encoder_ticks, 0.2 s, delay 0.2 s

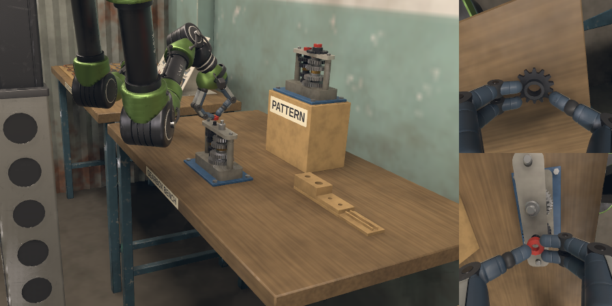R joints -54 8 112 -35 -91 -136, 409 104 153, 8 -2 -100, -100 0 -8, 10, tips 0 -14 127, 12 14 131, -12 14 131. L joints 52 2 99 -11 -62 -162, 351 596 23, 1 0 -100, 38 93 0, 34, tips 0 26 130, 12 -25 131, -12 -24 131. Torso joints 704. Base. Camera -190 -1169 529, 43 84 -32, 90 -44 3
1434,2140,3324,1645,1017,497,10,0,-14,127,12,14,131,-12,14,131,2638,2066,3174,1918,1346,204,34,0,26,130,12,-25,131,-12,-24,131,704,0,0,2048

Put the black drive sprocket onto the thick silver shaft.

1432,2131,3310,1641,1037,511,0,0,-7,123,12,6,127,-12,6,127,2639,2065,3144,1915,1374,210,34,0,26,130,12,-25,131,-12,-24,131,704,0,0,2048
